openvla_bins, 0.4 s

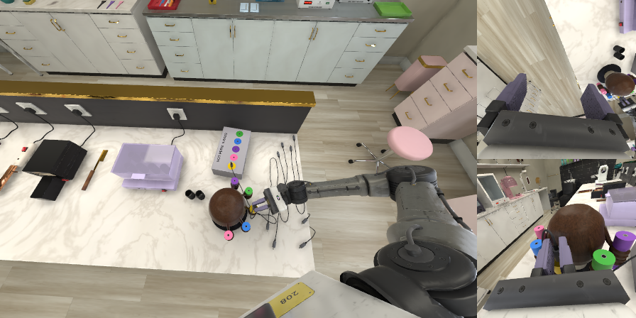R 68 184 613, -95 30 -11, -32 -85 41, 13. L -484 278 245, 0 44 90, 63 -70 34, 94. Base. Head -26 64. Camera 822, 0 -44 -90

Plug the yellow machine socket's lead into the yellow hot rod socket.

126 125 123 128 128 127 75 128 128 128 128 128 128 255 128 128 128 128 128
